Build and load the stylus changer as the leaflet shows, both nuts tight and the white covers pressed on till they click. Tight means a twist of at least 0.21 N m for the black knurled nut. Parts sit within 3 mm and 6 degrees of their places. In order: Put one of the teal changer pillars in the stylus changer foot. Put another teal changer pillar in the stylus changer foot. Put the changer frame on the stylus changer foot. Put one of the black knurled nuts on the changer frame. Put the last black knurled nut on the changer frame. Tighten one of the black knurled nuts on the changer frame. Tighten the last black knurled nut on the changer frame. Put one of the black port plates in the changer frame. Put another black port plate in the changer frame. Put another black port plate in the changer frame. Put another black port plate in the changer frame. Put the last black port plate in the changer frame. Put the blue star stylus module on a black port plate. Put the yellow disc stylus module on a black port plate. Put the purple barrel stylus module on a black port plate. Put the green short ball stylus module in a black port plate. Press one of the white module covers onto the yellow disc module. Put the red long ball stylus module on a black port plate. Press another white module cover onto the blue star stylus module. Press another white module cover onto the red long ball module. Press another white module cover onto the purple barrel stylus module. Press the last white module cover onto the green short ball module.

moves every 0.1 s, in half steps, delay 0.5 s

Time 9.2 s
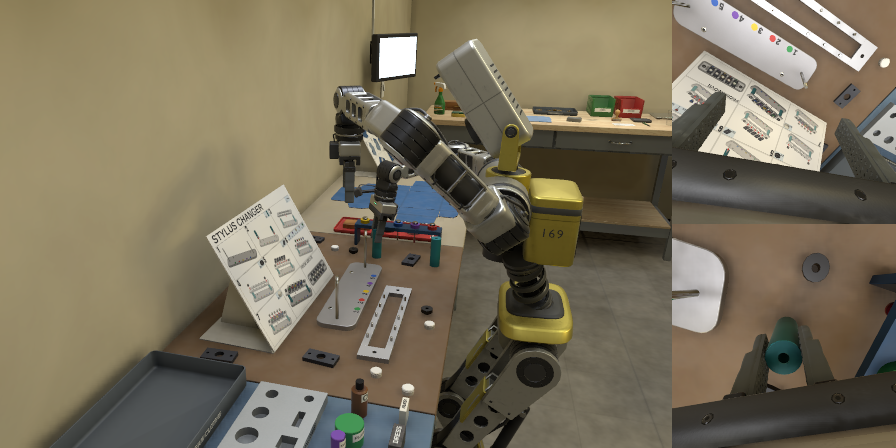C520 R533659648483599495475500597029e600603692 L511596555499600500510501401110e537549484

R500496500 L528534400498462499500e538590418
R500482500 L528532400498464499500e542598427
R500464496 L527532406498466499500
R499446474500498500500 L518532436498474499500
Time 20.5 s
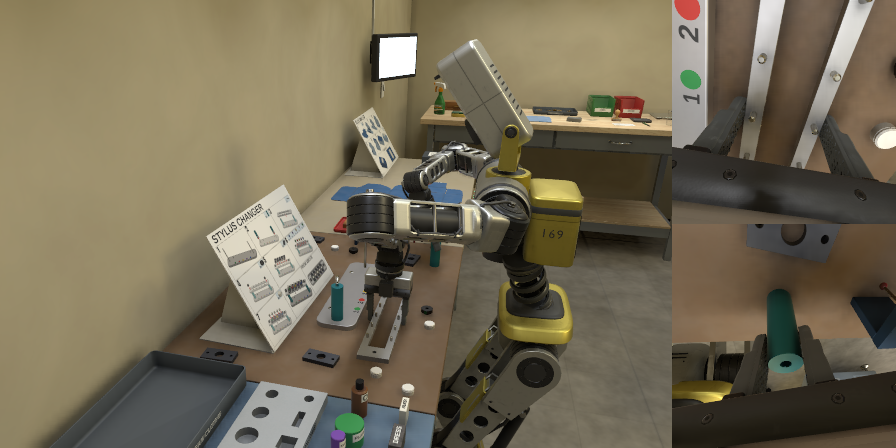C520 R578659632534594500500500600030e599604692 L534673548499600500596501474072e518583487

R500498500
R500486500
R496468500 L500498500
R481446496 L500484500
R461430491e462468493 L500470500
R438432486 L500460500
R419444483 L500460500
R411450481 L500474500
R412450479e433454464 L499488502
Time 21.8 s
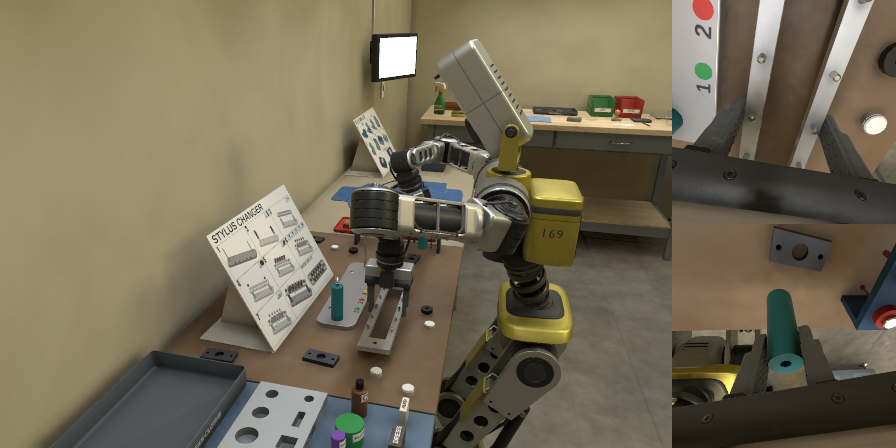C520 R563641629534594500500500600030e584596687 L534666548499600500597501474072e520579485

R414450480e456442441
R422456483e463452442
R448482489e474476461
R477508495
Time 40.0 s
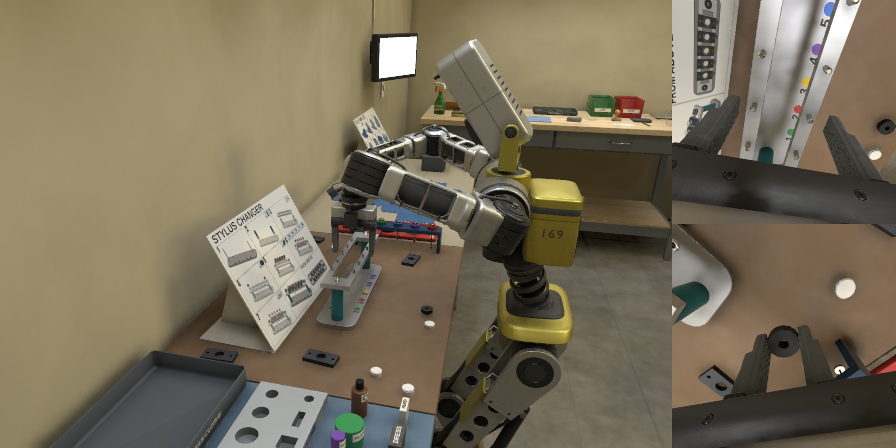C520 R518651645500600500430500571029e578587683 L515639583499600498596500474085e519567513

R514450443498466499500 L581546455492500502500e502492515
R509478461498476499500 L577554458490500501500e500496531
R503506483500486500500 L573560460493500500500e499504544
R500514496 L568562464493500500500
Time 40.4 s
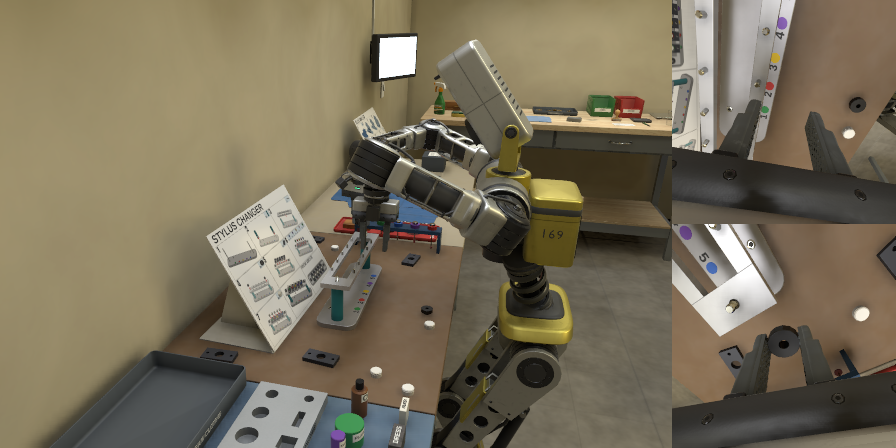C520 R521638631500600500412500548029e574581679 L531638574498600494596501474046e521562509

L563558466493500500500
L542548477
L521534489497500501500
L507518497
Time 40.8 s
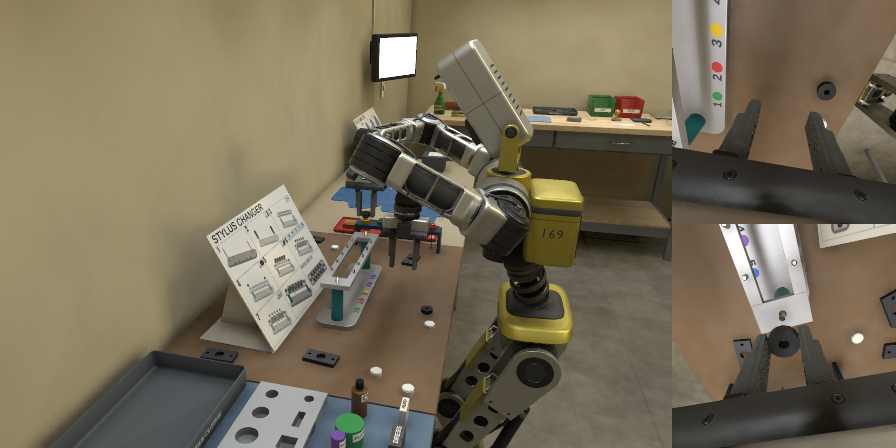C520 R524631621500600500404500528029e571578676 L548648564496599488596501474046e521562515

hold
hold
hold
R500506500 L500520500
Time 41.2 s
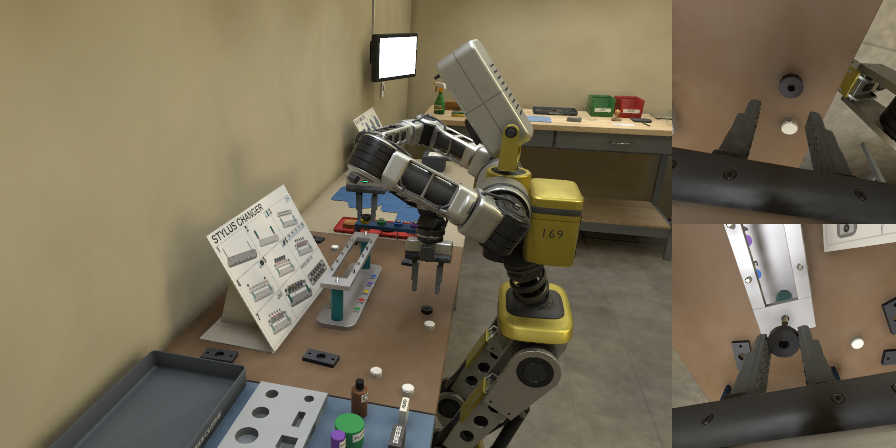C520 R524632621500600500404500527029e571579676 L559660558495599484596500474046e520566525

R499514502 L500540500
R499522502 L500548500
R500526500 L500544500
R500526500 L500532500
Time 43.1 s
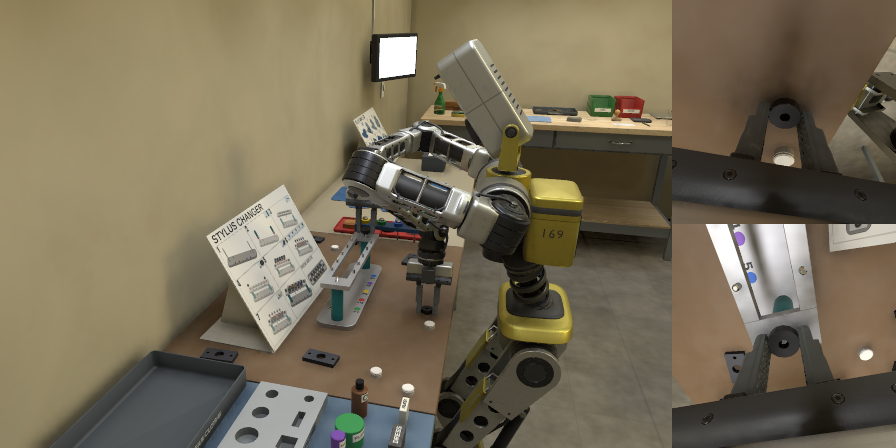C520 R523643621500600500404500527029e570584676 L560672558496598483596499474029e518573530

L407444479e520476409
L406444481e519488418
L406444478e519494430
L406444478e518496443
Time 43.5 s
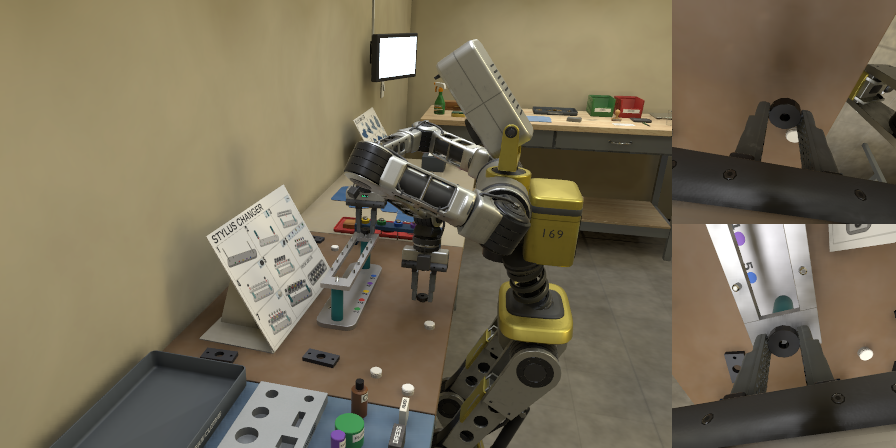C520 R523643621500600500404500527029e570584676 L553659556496599484596500474029e520564514

L407446479e515498455
L406446481e513500468
L407446479e509498477
L415452481e506498487
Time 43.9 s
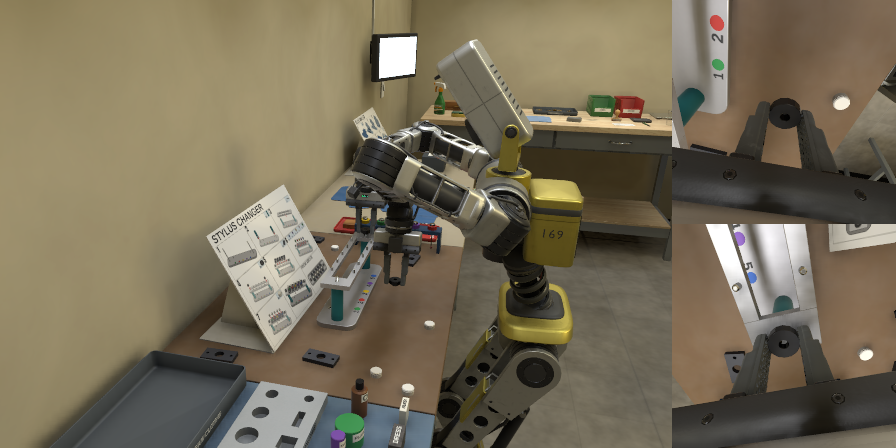C520 R523643621500600500404500527029e570584676 L533647552496599484596500474029e524561496

L442478488
L471506494
L489512498
hold
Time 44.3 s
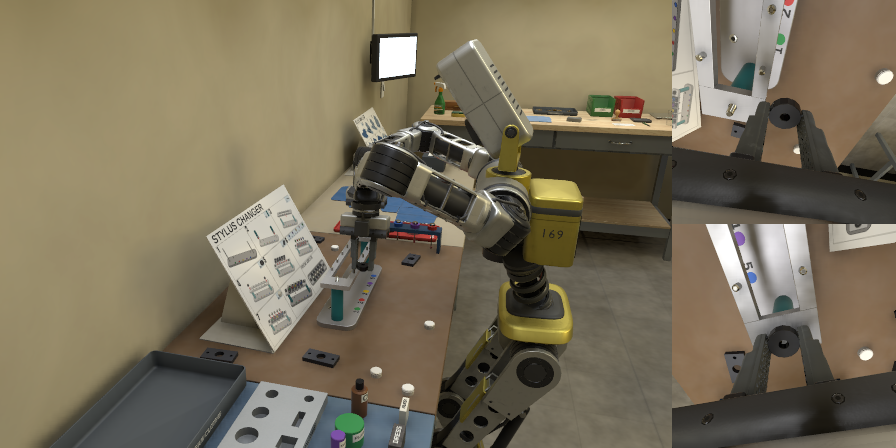C520 R523643621500600500404500527029e570584676 L513635548496599483596500474029e527561488

hold
hold
hold
R500502500500546500500 L500506500
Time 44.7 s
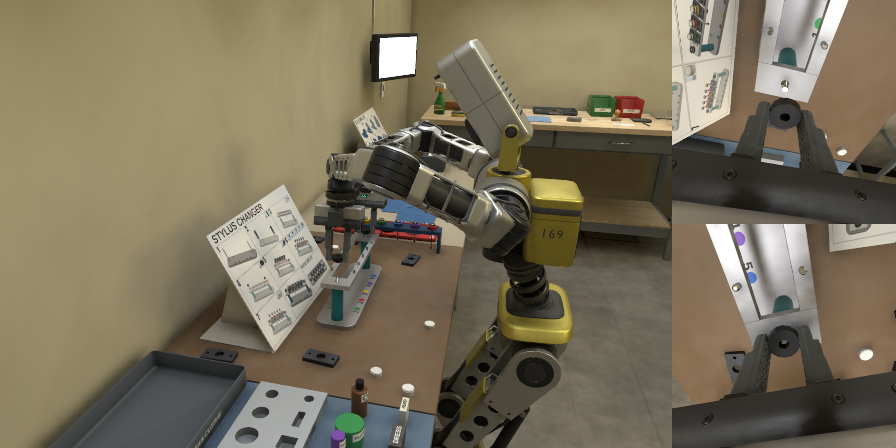C520 R523643621500600500404500527029e570584676 L502632545495598483596500474029e526562487

R500502500500590500500e501490498 L500514500
R500502500500610500500 L501522498
R500502500500612500500 L501526498
R500502500500612500500e501490498 L500524500
R500502500500610500500 L500524500
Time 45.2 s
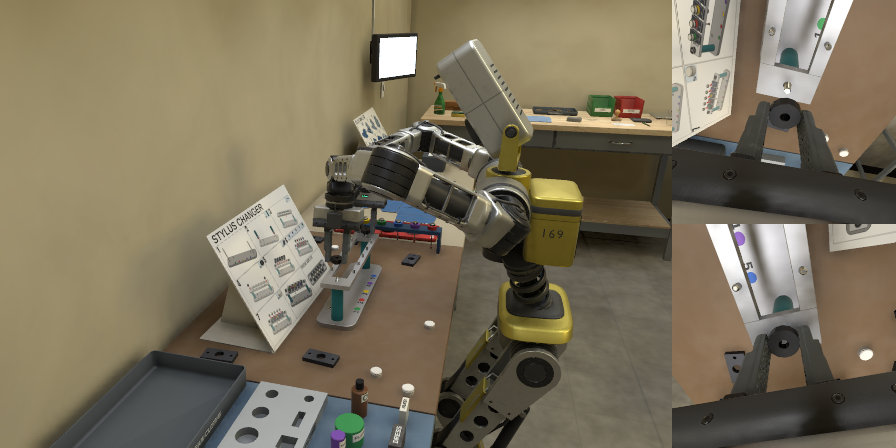C520 R523643621500600500405500530029e570584676 L502632545495598483596500474029e526562487

R500502500500610500500e500486496 L500526500
R500502500500612500500 L500528500
R500502500500612500500 L500518500
R499502502500610500500e503488499
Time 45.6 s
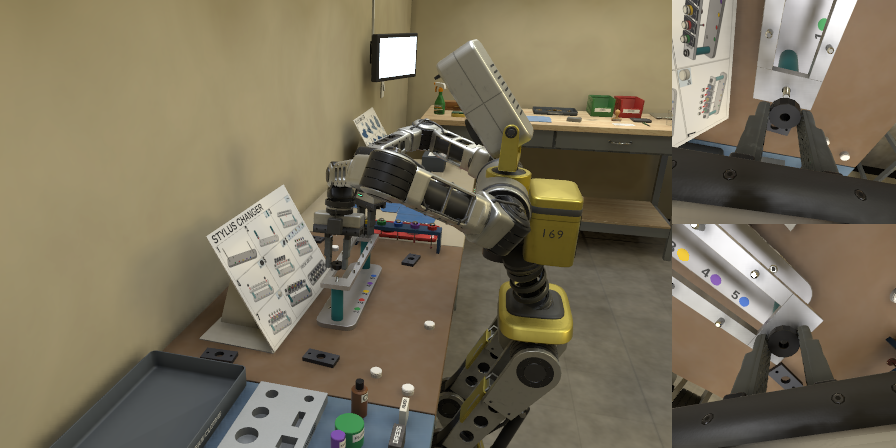C520 R524643621500600500455500589029e570582676 L502637545495598483596500473029e525564488

R499502502500610500500
R499502502500612500500
R499502502500612500500e502486497
R499502502500612500500
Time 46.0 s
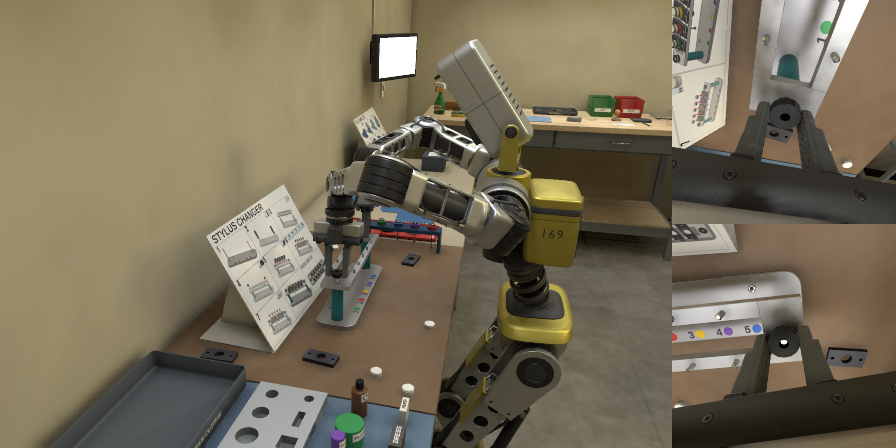C520 R524643621500600500535500594029e570579675 L502642545495598483596500473029e524566488

R501502503500610500500
R501502503500604500500e504488498
R501502503500566500500
hold
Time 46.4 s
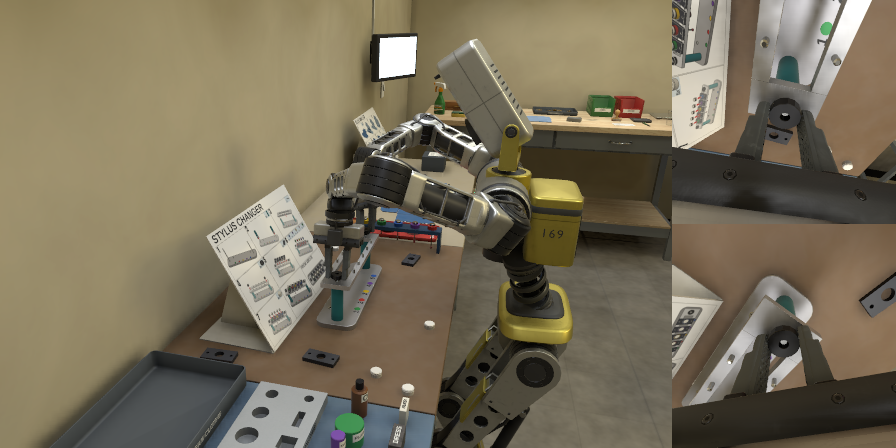C520 R523643621500600500592500539029e570577675 L502642545495598483596500474029e523566488

hold
hold
R502502501501500498510 L500502500500500500513
hold
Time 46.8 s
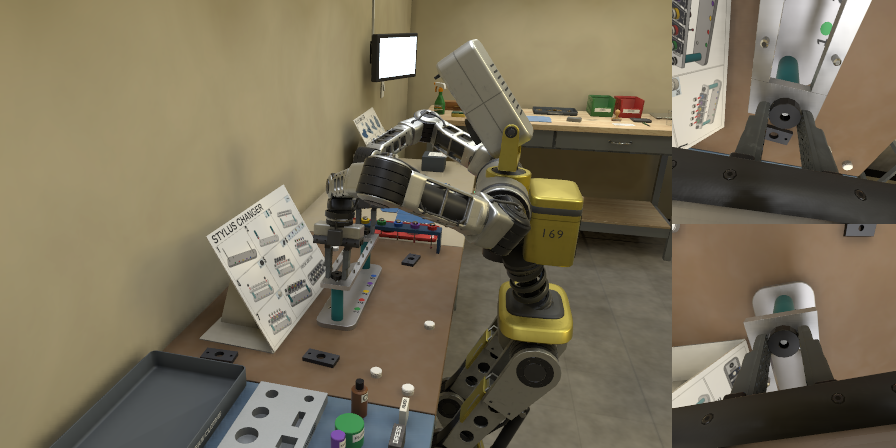C520 R523643621500600499593500464029e571574674 L502642545495598483596500473029e524566488

hold
hold
hold
hold
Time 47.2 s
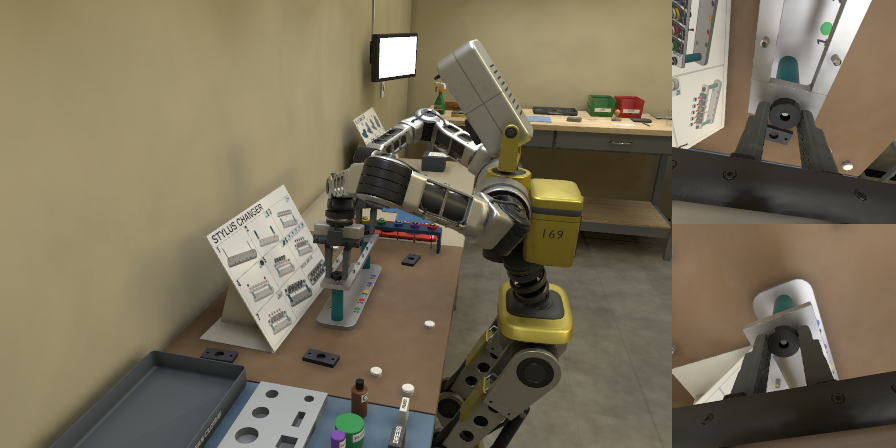C520 R523643621500600499592500460029e571574674 L502642545495598483596500474034e524566488

R500500500500474500500 L500492500
R500500500499432502500 L500478500
R500500500499400502500e500510504 L499472502503492499500
R499500502500390500500 L499476502505482499500
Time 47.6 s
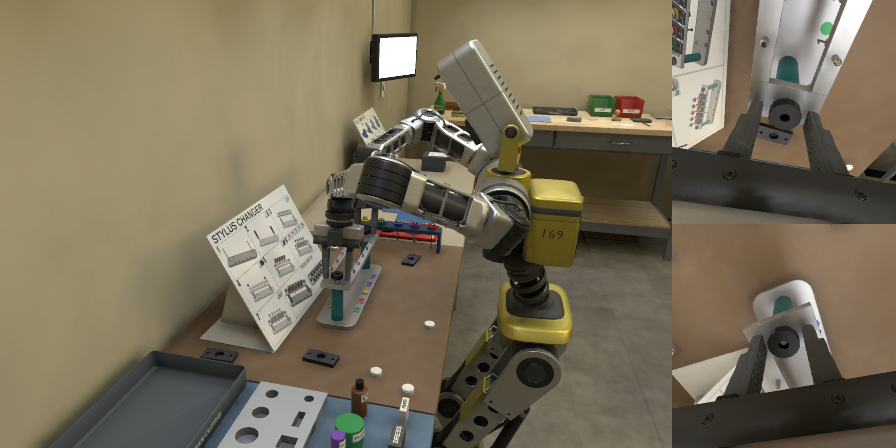C520 R524643621500600500592500460039e571574674 L502643545495598483596500473042e524566488

R498500499500388500500 L502482501508472498504
R500500500500388500500e499510502 L501486503511468497500
R500500500502388501500 L501486503512466500500e511494486
R500500500502388501500 L501486503512466500500
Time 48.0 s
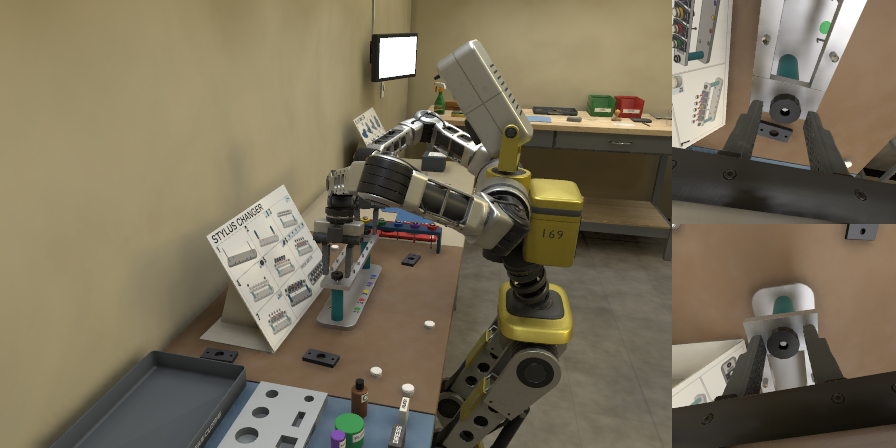C520 R524643621500600499600500502039e571576675 L502639545496599484597500475042e524565487

R500500500500388500500 L502488504512468500500
R500500500498388499500 L500492504511470502500
R500500500500388500500e499508502 L501496503509474501500
R500500500500388500500 L499500502506480501500
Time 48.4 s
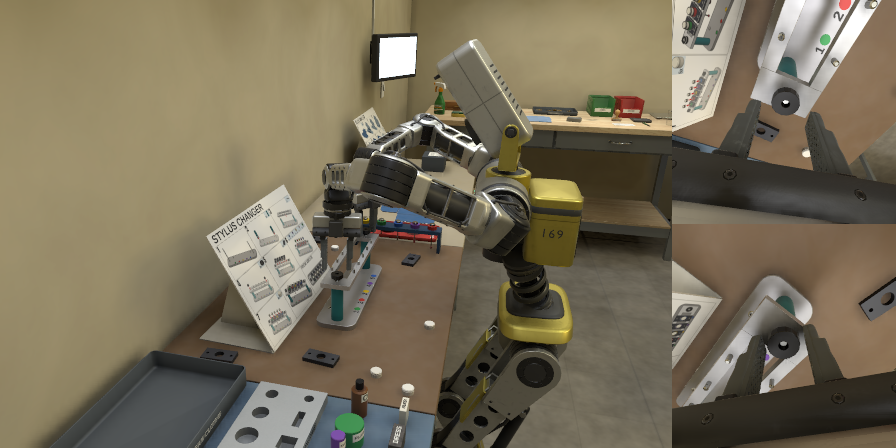C520 R523643621500600500566500575039e570578675 L503636546500600491600500498046e526564484

R500500500500388500500
R499502502500388500500e501508503 L500502500500496500500
R500500500500388500500
R501500498500388500500
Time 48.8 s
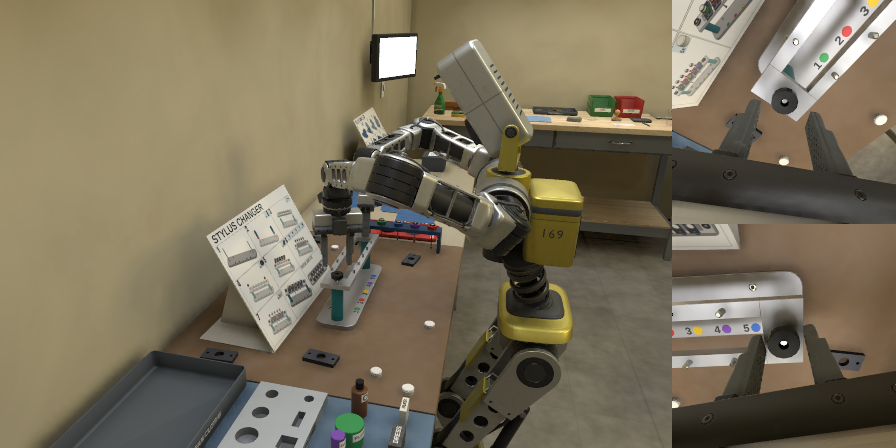C520 R524643621500600500489500599039e570581676 L503634546500600499598500520046e528564481

R500500500500388500500e499508502
R499500502500390500500
R500500500499390502500
R500502500499388502500e500504500
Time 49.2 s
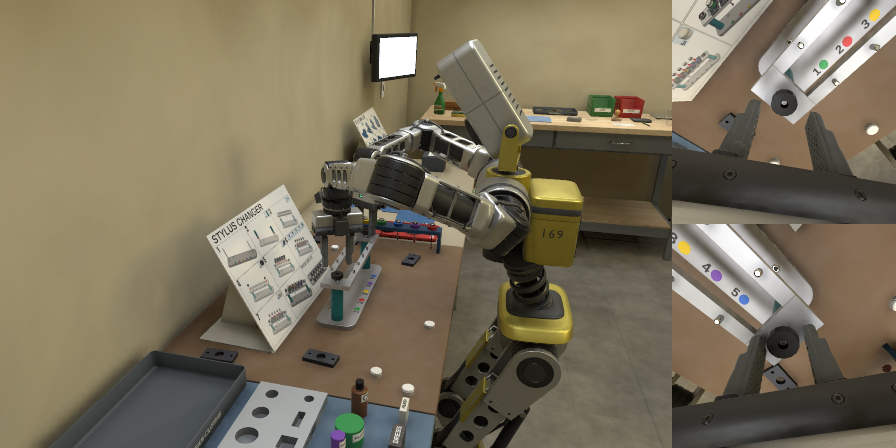C520 R524643621500600500419500559039e570583676 L503634546500600500597500525046e528564481

R500500500500388500500
R500498500500388500500
R500500500500388500500
R500500500500388500500e498504499
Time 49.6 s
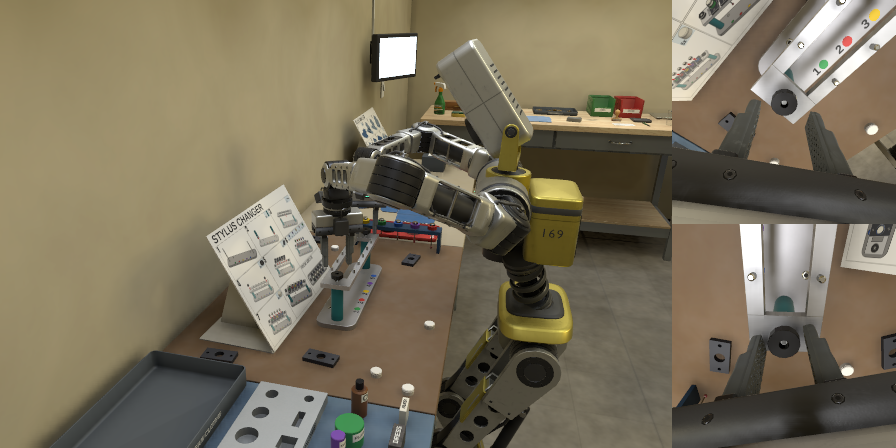C520 R523643621500600499402500481039e570585677 L503634546500600500597500525046e528564481

R500500500499388502500
R500500500499388502500
R500502500500388500500e501506503
R500500500500388500500
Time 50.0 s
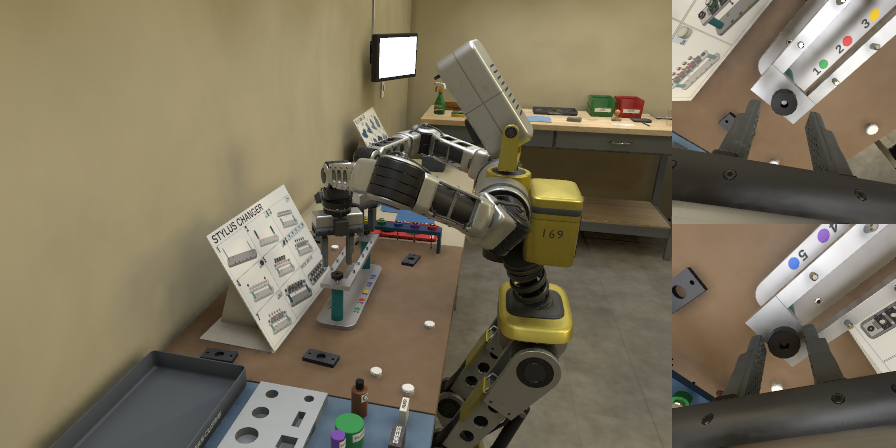C520 R524643621500600500448500415039e570587677 L503634546500600500597500525046e528564481

R500500500500414500500
R500500500500458500500
hold
hold
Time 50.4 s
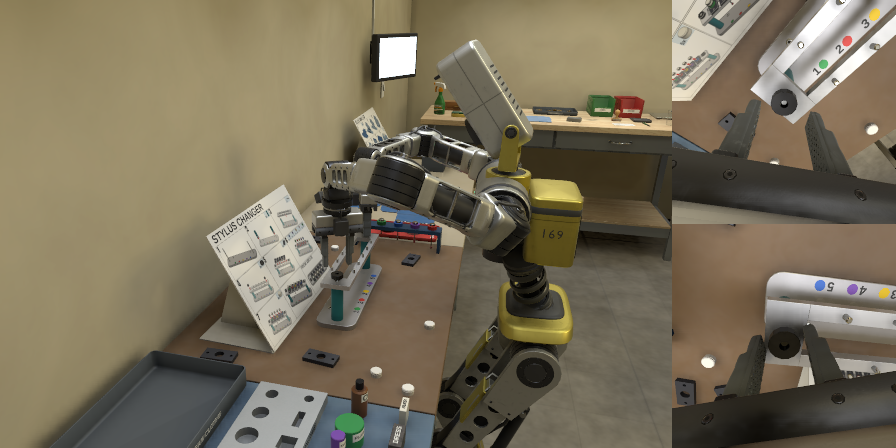C520 R524643621500600500528500404039e570588677 L503634547500600500597500525046e528564481

R500500500500500500500
hold
hold
R500500500500500500461 L500514500
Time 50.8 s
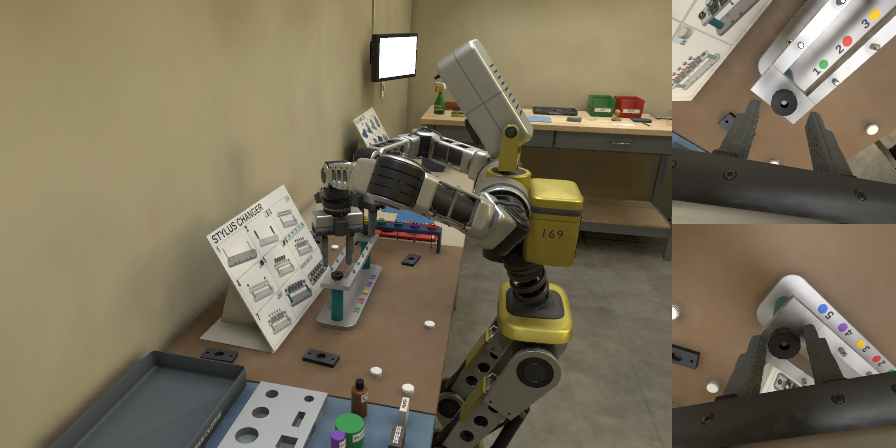C520 R523643621500600500563500422039e569589677 L503634546500600500597500525046e528564481

L500530500
L500538500
L500536500
L500524500
L500514500
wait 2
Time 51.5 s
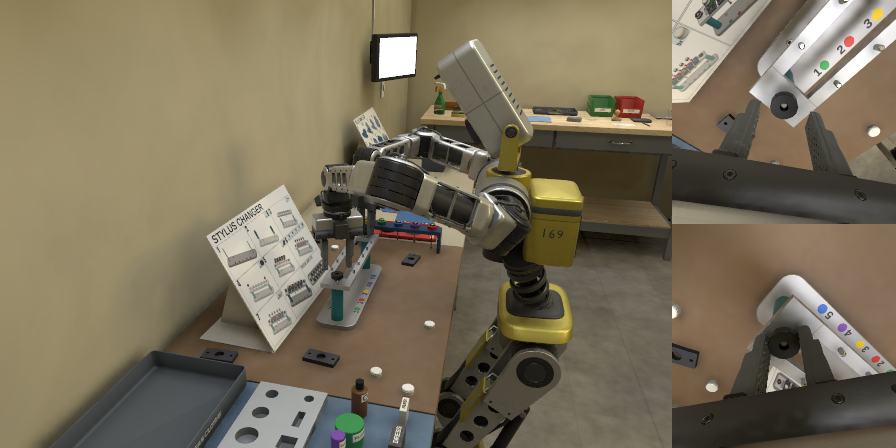C520 R524643621500600500563500422029e569589677 L503638546500600500597500525046e527566481

L500500500500500500460
L500500500500500500460
L500500500500500500470
hold
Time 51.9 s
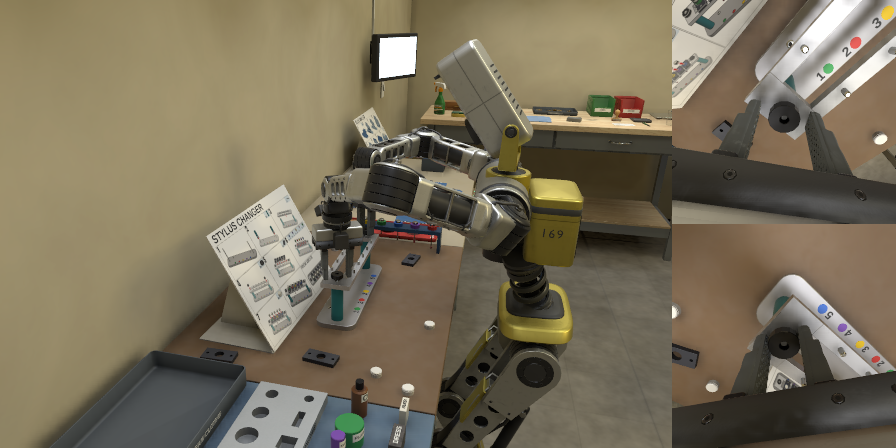C520 R524643621500600500563500422029e569589677 L503643546500600500597500525046e526568481

R500500500500508500500
R500500500500546500500
R500500500500588500500e501488498
R500500500500608500500
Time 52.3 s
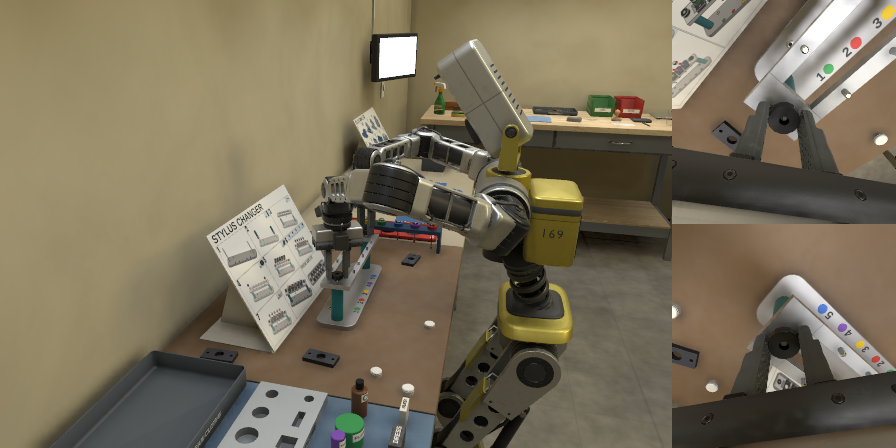C520 R524643621500600500563500422029e569589677 L503643546500600500597500525029e526568481

R500502500500610500500
R500502500500612500500
R500502500500612500500e499490497
R500502500500612500500
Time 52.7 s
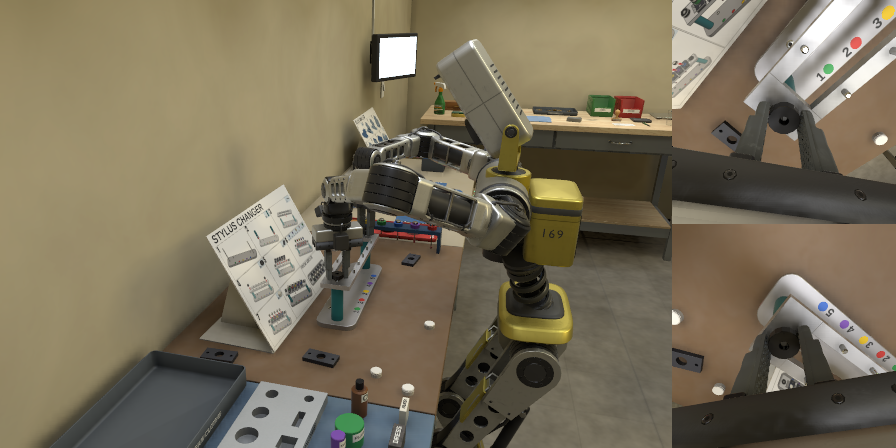C520 R524643621500600500544500410029e569588677 L503643546500600500597500525029e526568481

R500502500500612500500 L500502500500508500500
R500502500500612500500 L500502500500546500500e499504497
R500502500501612498500e499488497 L500502500500586500500
R500502500500612500500 L500502500500606500500
